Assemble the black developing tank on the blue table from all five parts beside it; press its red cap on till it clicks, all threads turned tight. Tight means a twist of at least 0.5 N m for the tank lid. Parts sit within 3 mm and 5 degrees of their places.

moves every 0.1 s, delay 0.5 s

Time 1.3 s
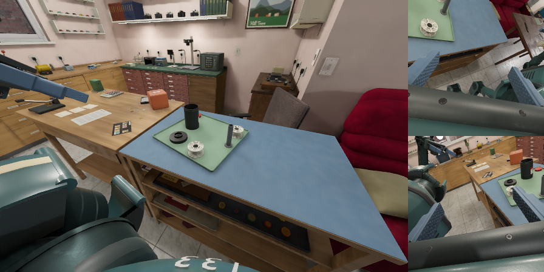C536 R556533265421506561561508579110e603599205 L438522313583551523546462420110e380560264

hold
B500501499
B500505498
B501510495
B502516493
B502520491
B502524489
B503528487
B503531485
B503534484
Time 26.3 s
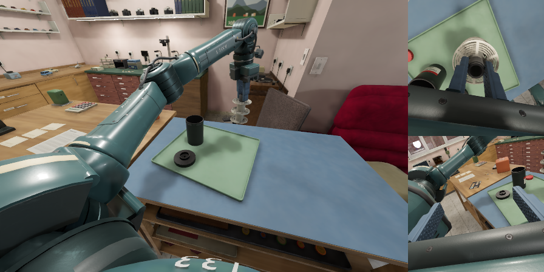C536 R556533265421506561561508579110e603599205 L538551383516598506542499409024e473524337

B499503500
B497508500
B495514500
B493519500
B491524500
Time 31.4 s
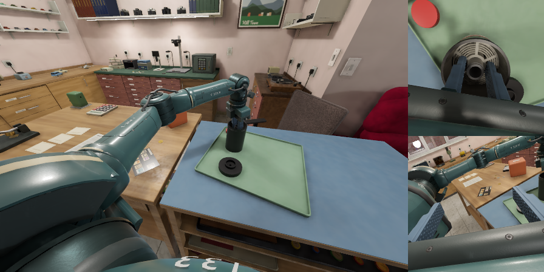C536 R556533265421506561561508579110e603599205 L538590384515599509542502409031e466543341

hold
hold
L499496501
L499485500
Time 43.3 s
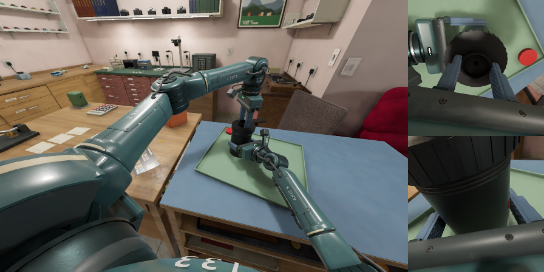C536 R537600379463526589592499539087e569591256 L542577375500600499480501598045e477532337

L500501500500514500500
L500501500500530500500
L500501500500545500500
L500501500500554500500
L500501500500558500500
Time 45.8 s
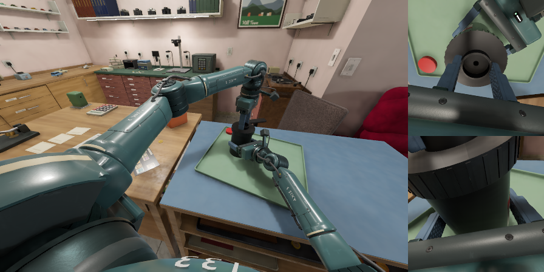C536 R537600379463525589592498539087e570592255 L542579375501600499427500432045e477534338

L501500500501558500500
L501500500500549500500
L500500500500537500500
L500500500500521500500
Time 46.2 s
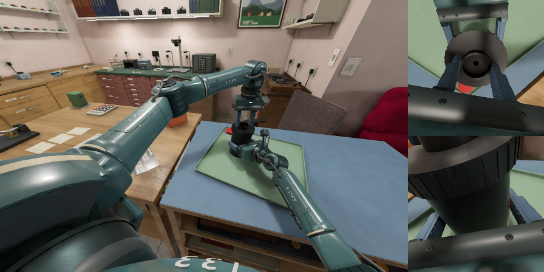C536 R537600379463525589592498539087e570591255 L542579375501600499400501503045e477534338

hold
hold
hold
L500500499501500500511
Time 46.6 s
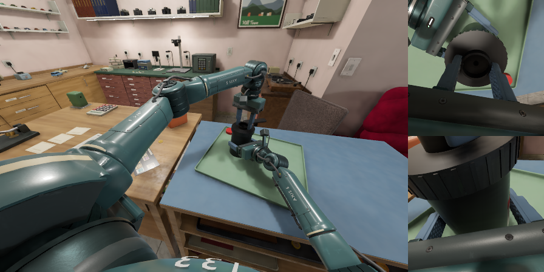C536 R537600379463526589592498539087e569591256 L542579375500600499431501573045e477534338

hold
L500500500500500500500
hold
L500499500500492500500
L500497500500478500500
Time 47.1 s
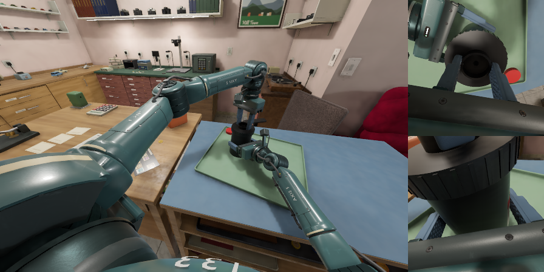C536 R537600379463526589592498539087e569591255 L542579375500600499440500580045e477534338

L500497500500463500500
L500498500501451500500
L500500500501444500500
L500500500501441499500
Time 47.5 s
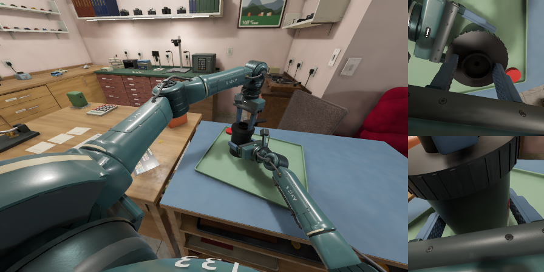C536 R537600379463526589592498539087e569591256 L542579375500600500441500580056e477534338

L500500500500440499500
L500500500500441500500
L500500500500440500500
L500500500501440500500e500497500
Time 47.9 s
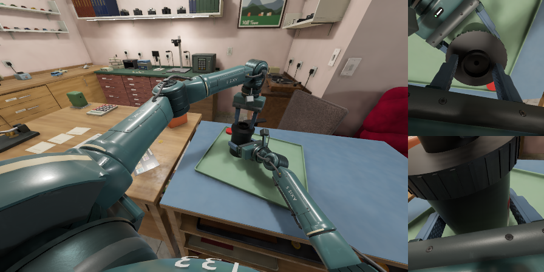C536 R537600379463526589592498539087e569591256 L542578375500600500409500541056e477534338

L500500500501441500500
L500500500501441500500
L500500500500441500500
L500500500500440500500
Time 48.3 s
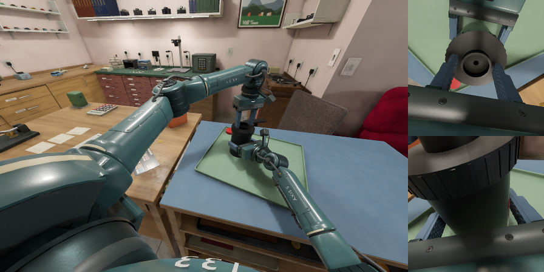C536 R537600379463526589592498539087e570591256 L542578375500600499411499455056e478534338

L500500499501441500500
L500500499501441500500
L499500500501440500500
L500500500501441499500
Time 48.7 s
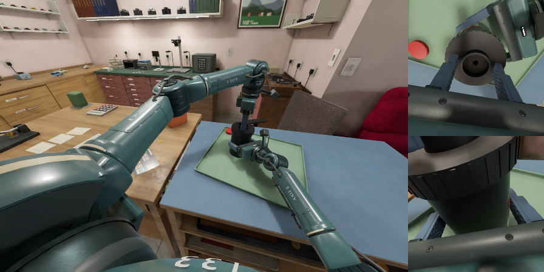C536 R537601379463526589592498539087e569591256 L542579375499600499480499402056e478533338

L500500500501441499500
L500500500500440500500
L500500500500440500500
L500500500500441500500
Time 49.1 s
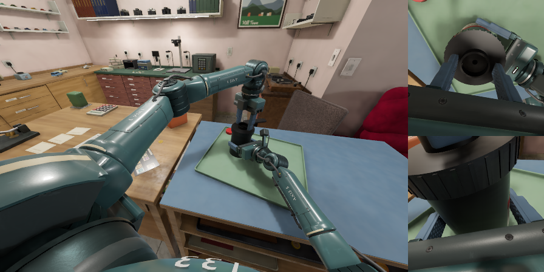C536 R537601379463526589592498539087e569591256 L542579375500600499572500431056e477533338

L500500500500441500500
L500500500500441500500e499496499
L500500500501441500500
L499499500501441500500
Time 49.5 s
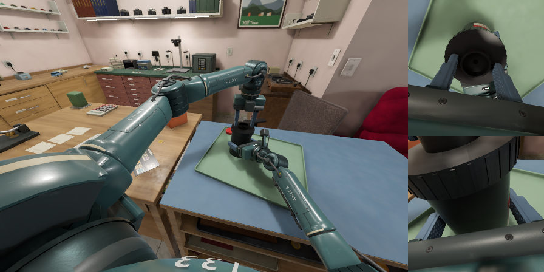C536 R537601379463526589592498539087e569591256 L542579375500600499600500502056e477533338

L500500500500446500500
L500502500500456500500
L500503500500471500480
L499502500500487500500
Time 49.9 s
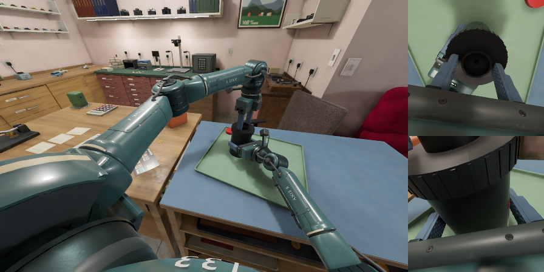C536 R537600379463526589592498539087e569591256 L542578375500600499552500585056e477532338

hold
hold
hold
hold
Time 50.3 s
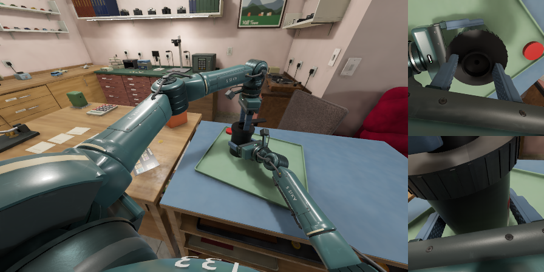C536 R537600379463526589592499539087e569591256 L542579375500600500487500599056e477532338

L500500499500508500500
L500501499499522500500
L500501500499537500500
L500501499499550500500
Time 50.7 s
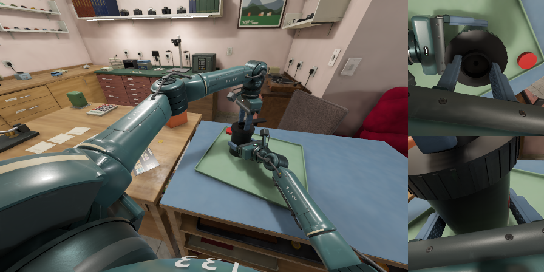C536 R537600379463526589592498539087e570591256 L542579375500600500475500597045e477532338

L500501499499557500500
L500501499499559500500
L500500499499559500500
L500500499499560501500
